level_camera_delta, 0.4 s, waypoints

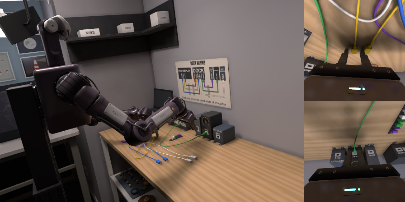R 180 457 1146, 45 85 26, -50 -1 87, 17. L -68 530 1320, 12 87 48, -97 0 25, 37. Base. Camera 554, -3 22 98, 99 15 0

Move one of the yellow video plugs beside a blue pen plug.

R500500501499500500500 L500506500500500500500 B500501500
